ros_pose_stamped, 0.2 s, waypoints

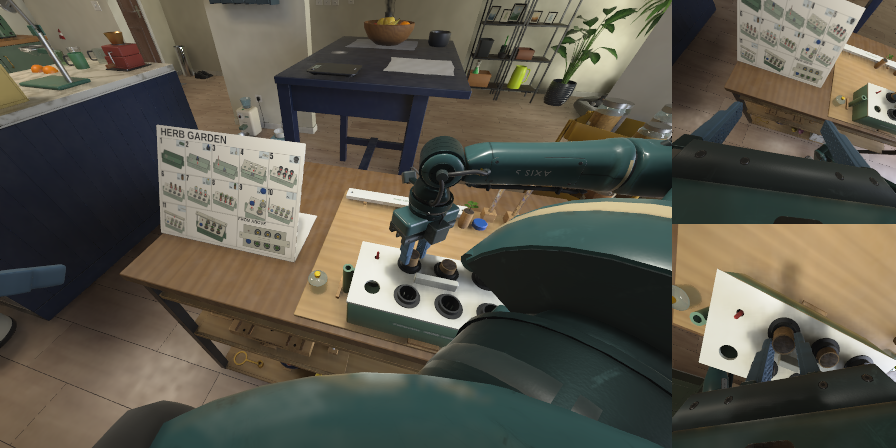R 276 -366 135, -2 1 -100, -19 -98 0, 29. L 429 149 319, 50 -51 -70, -71 -71 1, 110. Base. Head -35 44. Camera 97 -47 533, 59 -42 -69, -58 -82 0
right_pose: {position: {x: 0.2758, y: -0.3656, z: 0.1346}, orientation: {x: -0.996, y: 0.094, z: 0.009, w: 0.002}}
right_gripper: {position: 0.0288}
left_pose: {position: {x: 0.4288, y: 0.1489, z: 0.3191}, orientation: {x: 0.853, y: -0.352, z: 0.354, w: 0.150}}
left_gripper: {position: 0.1100}
base: {forward: 0.0000, left: 0.0000, turn_left: 0.000}
head: {pan: -0.613, tilt: 0.760}

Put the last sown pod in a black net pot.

right_pose: {position: {x: 0.2758, y: -0.3656, z: 0.1249}, orientation: {x: -0.996, y: 0.094, z: 0.008, w: 0.002}}
right_gripper: {position: 0.0238}
